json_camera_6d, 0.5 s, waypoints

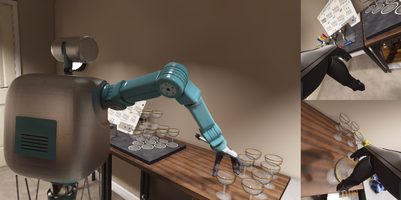R 325 312 897, -4 99 16, 96 -1 29, 92, tips 15 -6 124, 21 100 125, 4 101 125. L -437 236 1302, -4 99 16, -23 15 -96, 88, tips 15 5 124, 21 -98 125, 4 -98 125. Base. Camera 555, 4 -99 -16
{"right": {"position": [0.325, 0.312, 0.897], "rotation": [-0.291, -0.166, 0.942, 0.956, -0.014, 0.293], "gripper": 0.092, "thumb": [0.015, -0.006, 0.124], "index": [0.021, 0.100, 0.125], "middle": [0.004, 0.101, 0.125]}, "left": {"position": [-0.437, 0.236, 1.302], "rotation": [0.973, 0.078, -0.215, -0.225, 0.149, -0.963], "gripper": 0.088, "thumb": [0.015, 0.005, 0.124], "index": [0.021, -0.098, 0.125], "middle": [0.004, -0.098, 0.125]}, "base": [0.000, 0.000, 0.000]}

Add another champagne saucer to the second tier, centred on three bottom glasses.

{"right": {"position": [0.324, 0.324, 0.900], "rotation": [-0.291, -0.164, 0.943, 0.956, -0.013, 0.293], "gripper": 0.075, "thumb": [0.016, 0.008, 0.126], "index": [0.021, 0.093, 0.127], "middle": [0.004, 0.095, 0.126]}, "left": {"position": [-0.437, 0.236, 1.303], "rotation": [0.973, 0.079, -0.215, -0.225, 0.149, -0.963], "gripper": 0.088, "thumb": [0.015, 0.005, 0.124], "index": [0.021, -0.098, 0.125], "middle": [0.004, -0.098, 0.125]}, "base": [0.000, 0.000, 0.000]}
